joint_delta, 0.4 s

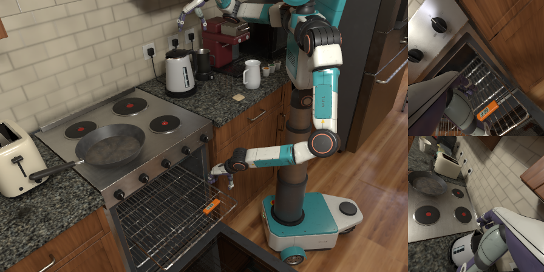R joints 79 50 -44 120 67 -108 54, 477 -202 1282, 0 0 -100, 100 0 0, 93, tips 15 -10 122, 21 103 119, 4 105 123, -13 105 119, -28 101 98. L joints -1 36 -27 89 50 -36 -34, 391 217 707, 5 5 -100, -71 70 0, 70, tips 15 -5 122, 21 -90 123, 4 -90 123, -13 -90 120, -28 -91 104. Torso joints 513. Camera 439 1237 1678, 1 -82 -57, -100 3 -7

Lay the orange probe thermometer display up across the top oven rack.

done
